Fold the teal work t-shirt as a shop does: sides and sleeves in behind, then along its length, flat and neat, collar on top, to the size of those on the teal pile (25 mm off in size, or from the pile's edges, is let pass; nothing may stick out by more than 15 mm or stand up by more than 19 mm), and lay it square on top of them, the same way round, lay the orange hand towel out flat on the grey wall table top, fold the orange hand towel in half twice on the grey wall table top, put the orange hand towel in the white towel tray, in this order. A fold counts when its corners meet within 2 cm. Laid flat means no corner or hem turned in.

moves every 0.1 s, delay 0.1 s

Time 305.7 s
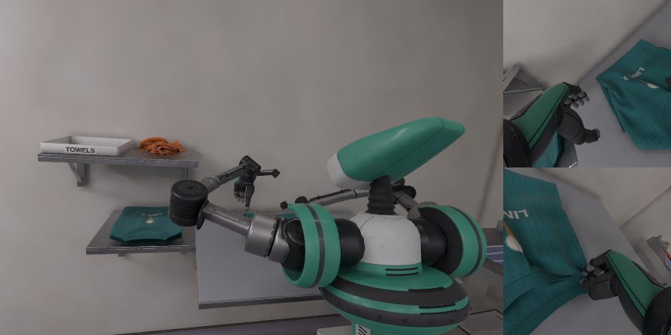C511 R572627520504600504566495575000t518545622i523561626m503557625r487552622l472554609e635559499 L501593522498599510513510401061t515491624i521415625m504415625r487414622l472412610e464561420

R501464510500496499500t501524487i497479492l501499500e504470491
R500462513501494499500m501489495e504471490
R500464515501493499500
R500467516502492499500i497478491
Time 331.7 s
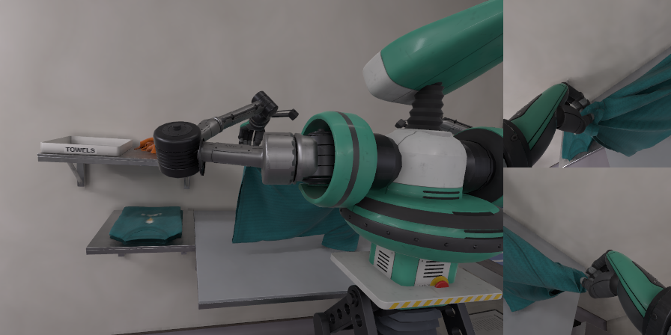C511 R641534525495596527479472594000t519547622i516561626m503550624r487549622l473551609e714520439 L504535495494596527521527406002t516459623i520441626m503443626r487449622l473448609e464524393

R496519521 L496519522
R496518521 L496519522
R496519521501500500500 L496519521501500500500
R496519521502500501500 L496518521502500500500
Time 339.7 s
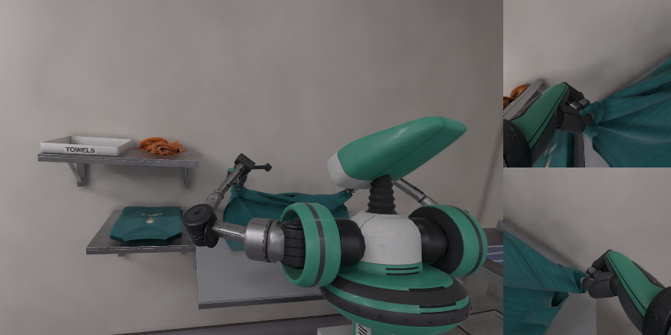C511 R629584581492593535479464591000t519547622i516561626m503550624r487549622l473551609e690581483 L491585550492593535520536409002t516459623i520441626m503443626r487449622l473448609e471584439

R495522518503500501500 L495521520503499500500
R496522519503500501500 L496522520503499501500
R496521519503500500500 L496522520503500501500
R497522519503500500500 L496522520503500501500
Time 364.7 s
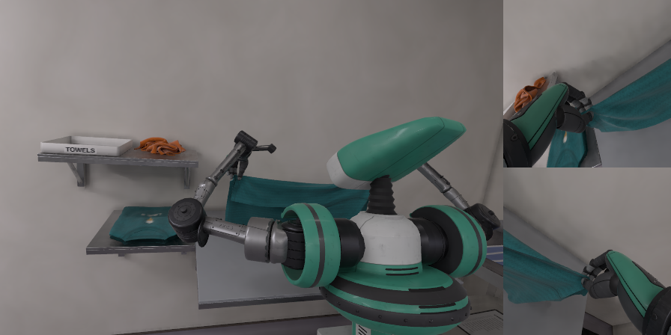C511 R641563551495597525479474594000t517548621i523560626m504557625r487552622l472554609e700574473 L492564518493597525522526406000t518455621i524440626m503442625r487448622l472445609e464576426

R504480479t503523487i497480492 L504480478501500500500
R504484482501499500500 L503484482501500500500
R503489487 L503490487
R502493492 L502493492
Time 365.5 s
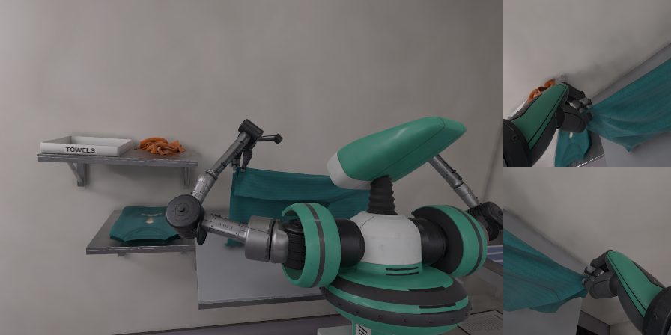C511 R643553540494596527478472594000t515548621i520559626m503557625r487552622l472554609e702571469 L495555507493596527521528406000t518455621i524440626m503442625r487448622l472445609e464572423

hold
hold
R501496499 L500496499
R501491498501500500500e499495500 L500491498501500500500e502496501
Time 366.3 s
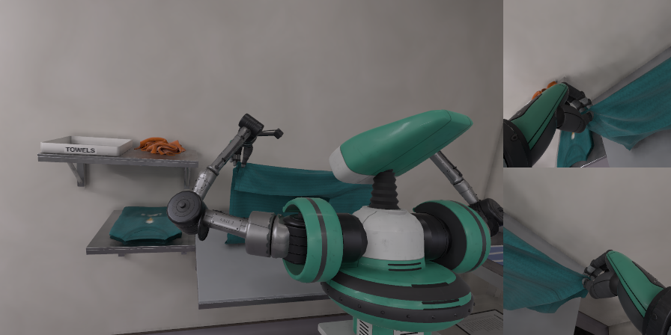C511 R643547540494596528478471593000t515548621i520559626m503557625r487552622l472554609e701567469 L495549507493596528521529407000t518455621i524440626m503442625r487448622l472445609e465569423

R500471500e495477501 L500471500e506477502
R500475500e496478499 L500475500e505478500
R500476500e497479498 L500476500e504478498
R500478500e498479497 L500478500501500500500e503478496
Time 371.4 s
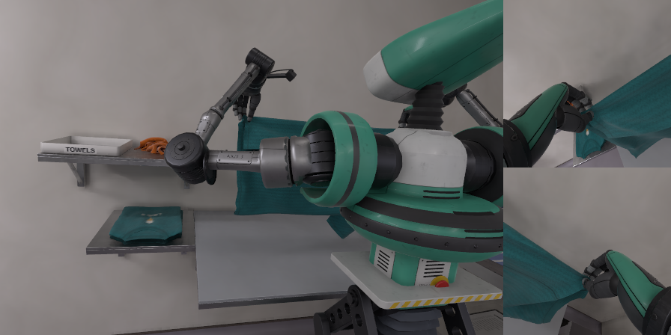C511 R650505519493596529479470593000t515548621i520559626m503557625r487552622l472554609e708526450 L498506485493595529521530407000t518455621i524440626m503442625r487448622l472445609e467530407

hold
hold
hold
hold
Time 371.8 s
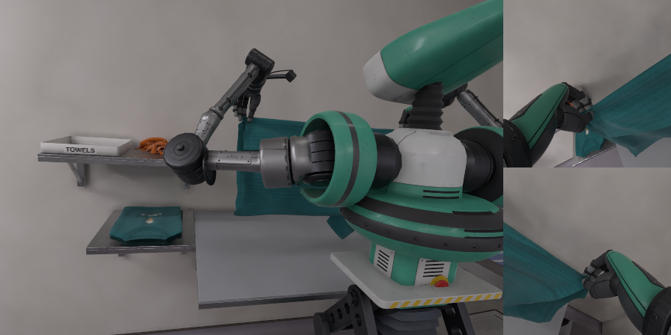C511 R650505519493596528479471593000t515548621i520559626m503557625r487552622l472554609e709526449 L498507485493596529521529407000t518455621i524440626m503442625r487448622l472445609e467531406

hold
hold
hold
hold
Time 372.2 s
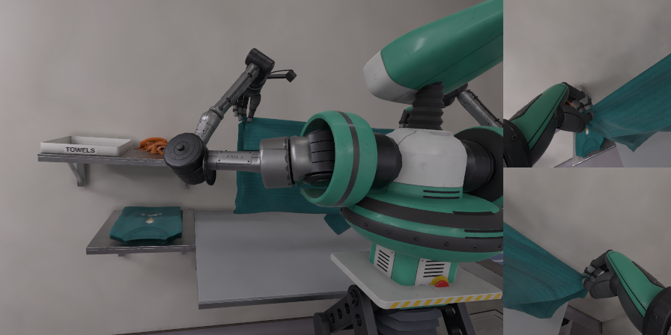C511 R650505519493596528479471593000t515548621i520559626m503557625r487552622l472554609e709526449 L498507485493596529521529407000t518455621i524440626m503442625r487448622l472445609e467531406

hold
hold
hold
hold
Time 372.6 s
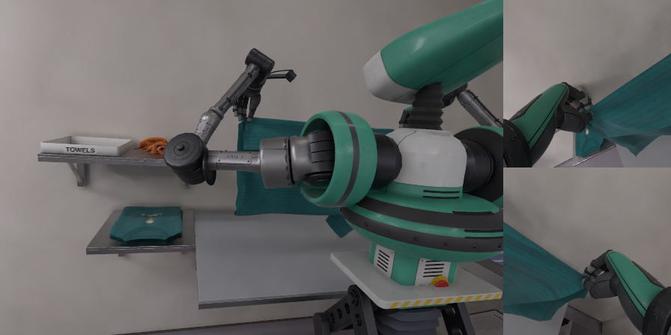C511 R650505519493596528479471593000t515548621i520559626m503557625r487552622l472554609e709526449 L498507485493596529521529407000t518455621i524440626m503442625r487448622l472445609e467531406

hold
hold
hold
hold
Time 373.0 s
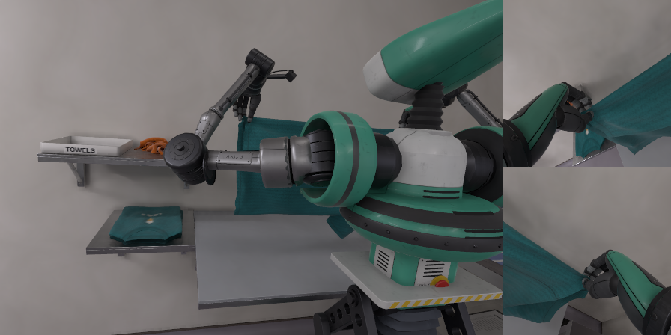C511 R650505519493596528479471593000t515548621i520559626m503557625r487552622l472554609e709526449 L498507485493596529521529407000t518455621i524440626m503442625r487448622l472445609e467531406

hold
hold
hold
hold
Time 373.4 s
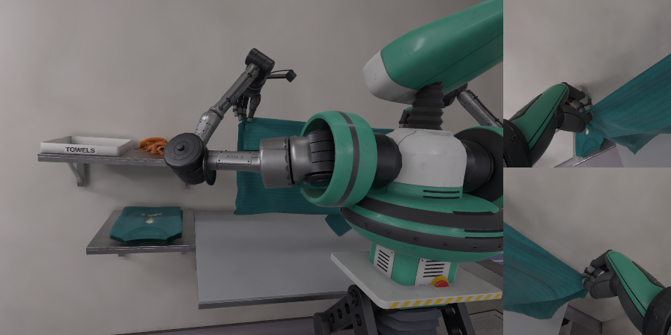C511 R650505519493596528479471593000t515548621i520559626m503557625r487552622l472554609e709526449 L498507485493596529521529407000t518455621i524440626m503442625r487448622l472445609e467531406

hold
hold
hold
hold
hold
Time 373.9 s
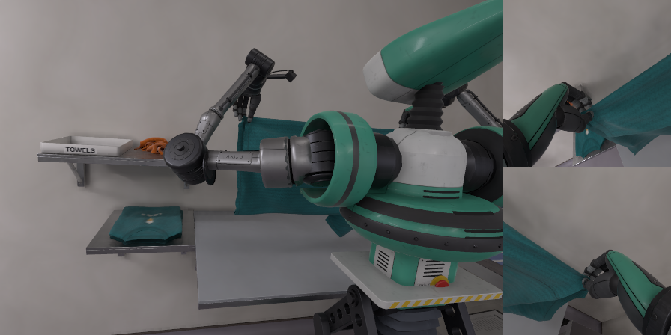C511 R650505519493596528479471593000t515548621i520559626m503557625r487552622l472554609e709526449 L498507485493596529521529407000t518455621i524440626m503442625r487448622l472445609e467531406

hold
hold
R501502500 L500502500
R501504500 L500504501
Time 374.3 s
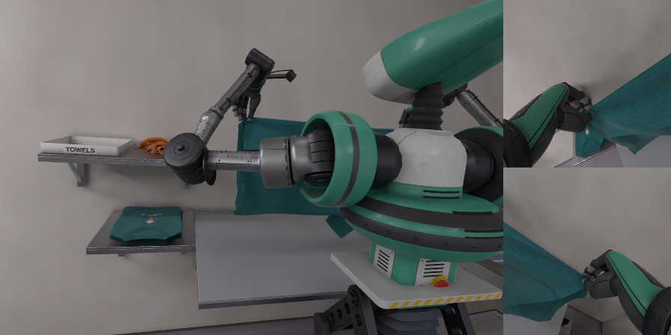C511 R650505519493596528479471593000t515548621i520559626m503557625r487552622l472554609e709526449 L498507485493596529521529407000t518455621i524440626m503442625r487448622l472445609e467531406

R500509501 L499509501
R500513502 L499514502
R500519504500501500500 L499519504
R500522505501501500500 L499522506500500499500e497505484
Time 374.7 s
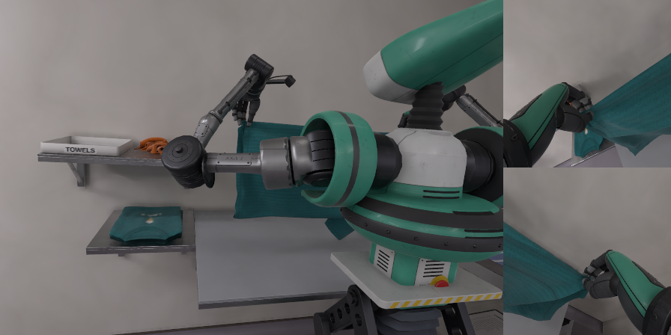C511 R650509520493596528479471593000t515548621i520559626m503557625r487552622l472554609e711526446 L497511486493596529521529407000t518455621i524440626m503442625r487448622l472445609e467532404

R498523507 L498523507
R498522508e501506495 L498523508
R498521510500500500500 L498522511
R498523513 L497522513
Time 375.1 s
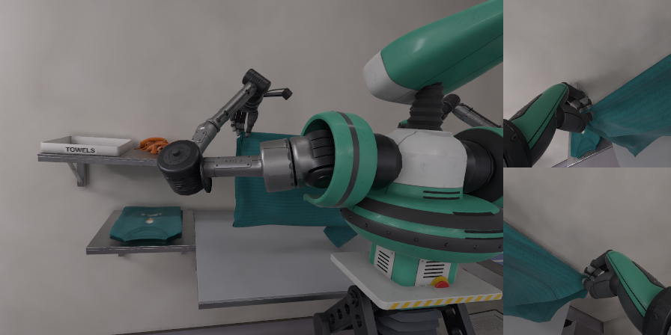C511 R650519523493595529479470593000t515548621i520559626m503557625r487552622l472554609e714525440 L497520489494596529521529407000t518455621i524440626m503442625r487448622l472445609e466534398

R498521515 L497521515
R497520515 L497520515
R497519516 L497520516
R496519518 L496520518
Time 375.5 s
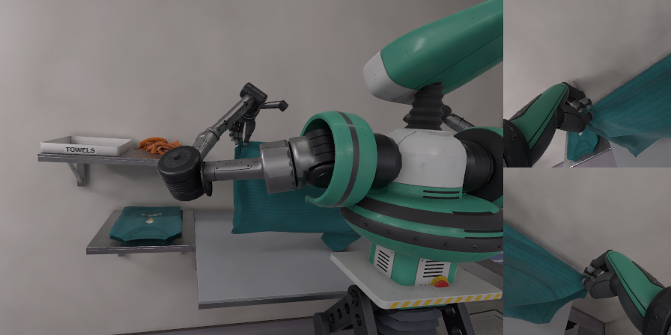C511 R648527529494596529479471593000t515548621i520559626m503557625r487552622l472554609e712529441 L496529495494596528521529407000t518455621i524440626m503442625r487448622l472445609e466537397

R496519519 L496519519
R495519520 L496518520
R495519521 L496518521
R495518521 L496517521
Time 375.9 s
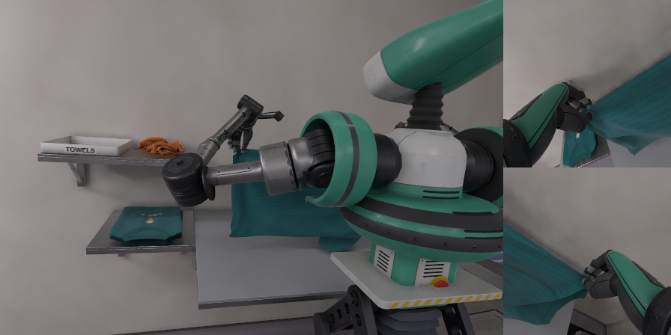C511 R647535537493596529479471593000t515548621i520559626m503557625r487552622l472554609e709535446 L494537503494596528521529407000t518455621i524440626m503442625r487448622l472445609e468541400

R496516521 L496517521
R496516521 L495516521
R496515521 L495515521
R496515521 L495514521
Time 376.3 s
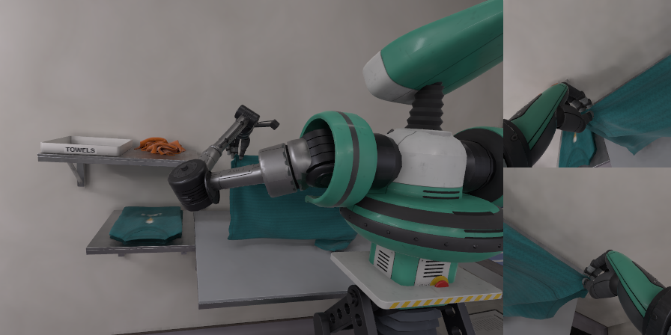C511 R645542545494596528479471593000t515548621i520559626m503557625r487552622l472554609e704542452 L492544511494596528521529407000t518455621i524440626m503442625r487448622l472445609e470545405

R496514521 L496514521
R496514520 L496514521
R496513520 L496513520
R496513521 L496513520
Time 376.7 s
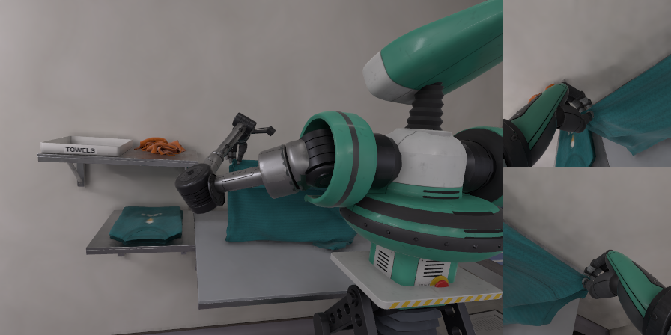C511 R643548554493596529479471593000t515548621i520559626m503557625r487552622l472554609e699546457 L490550520494596528521529407000t518455621i524440626m503442625r487448622l472445609e473549411

R495513521 L496513521
R495512521 L496513522
R496512522 L496512522
R496512522 L496511522
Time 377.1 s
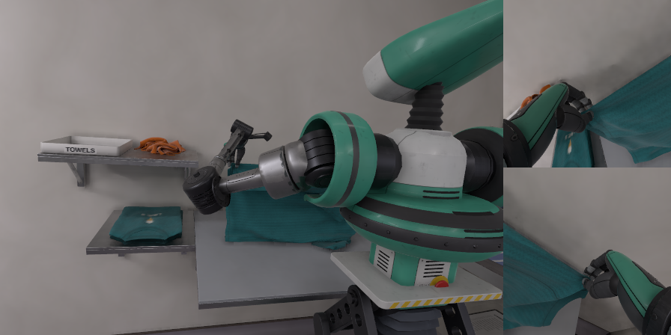C511 R641553563493596528479471593000t515548621i520559626m503557625r487552622l472554609e693549461 L488555529494596528521529407000t518455621i524440626m503442625r487448622l472445609e476551416

R496511522 L496511522
R495510522 L495511522
R495510523 L495511523
R495510523 L495510523
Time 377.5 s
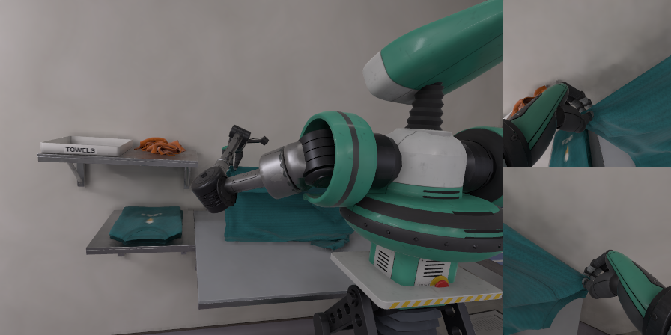C511 R639558572493596528479471593000t515548621i520559626m503557625r487552622l472554609e687551466 L486560538494596528521529407000t518455621i524440626m503442625r487448622l472445609e480552423

R495510524501500499500 L496509524
R496509524 L496509524
R495508524 L495509523
R496507523 L495508522
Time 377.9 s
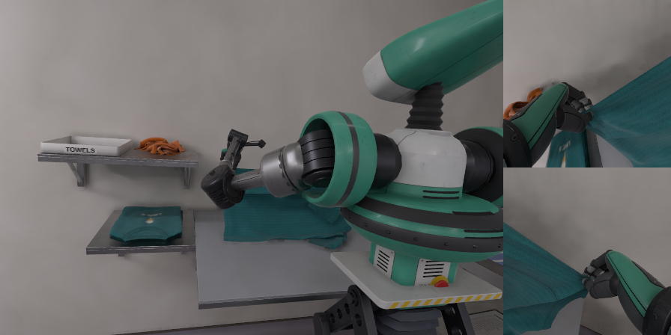C511 R637562582494596528479471593000t515548621i520559626m503557625r487552622l472554609e679550471 L484564548495596529521529407000t518455621i524440626m503442625r487448622l472445609e485552430

R496506519 L496506520
R497504516 L497504516500500501500
R498503511 L498502511
R499501506 L499502506
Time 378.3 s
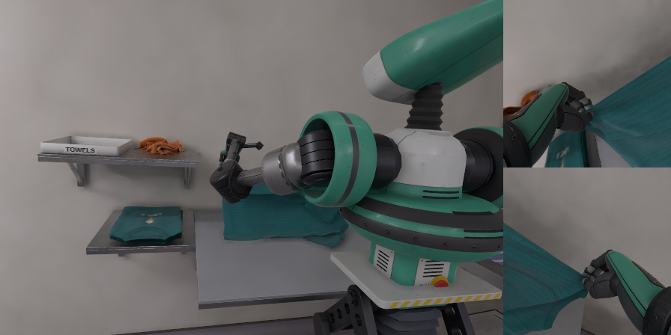C511 R635565590494596528479471593000t515548621i520559626m503557625r487552622l472554609e671548476 L482567555494596528521529407000t518455621i524440626m503442625r487448622l472445609e490550437

R500500502 L499500502
hold
hold
hold
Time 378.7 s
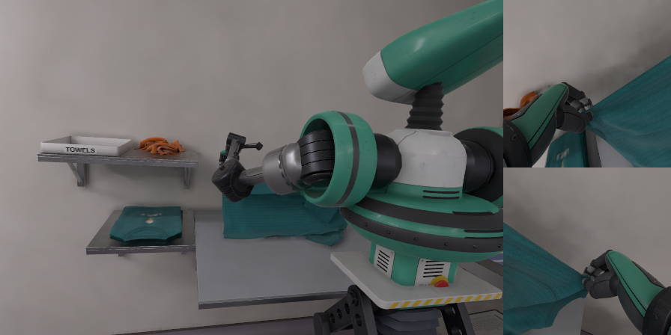C511 R634565591494596529479471593000t515548621i520559626m503557625r487552622l472554609e669548477 L481567557494596529521529407000t518455621i524440626m503442625r487448622l472445609e491549438

L500500500
R501499500
hold
hold
